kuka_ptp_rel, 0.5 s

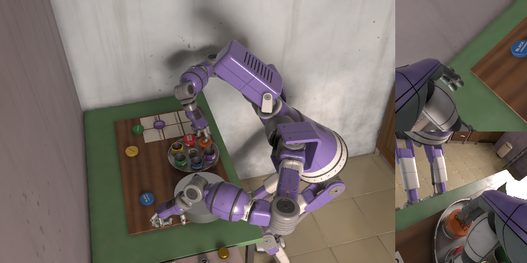R joints 110 67 -72 125 114 -84 -63, 360 -186 78, 8 -13 -99, -49 86 -15, 70, tips 15 4 124, 24 89 125, 6 89 124, -10 40 66. L joints 128 71 -89 107 76 -62 30, 558 302 117, 0 0 -100, -99 17 0, 79, tips 15 1 125, 24 -93 126, 6 -94 126, -10 -40 66. Torso joints 328. Base. Camera 572 1262 1396, -10 -74 -67, -98 18 -5

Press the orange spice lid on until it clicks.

R: PTP_REL {A1 1.21, A2 -0.54, A3 1.01, A4 0.37, A5 1.25, A6 -1.07, A7 1.53}
R: GRIP(82.3)
R: SET_thumb({thumb_x -0.1, thumb_y -6.5, thumb_z 0.0})
R: SET_index({index_x -0.6, index_y 8.0, index_z 0.3})
R: SET_middle({middle_x 0.4, middle_y 9.9, middle_z 0.4})
L: PTP_REL {A1 0.04, A2 0.19, A3 0.04, A4 0.14, A5 0.06, A6 0.00, A7 -0.05}
L: GRIP(79.2)
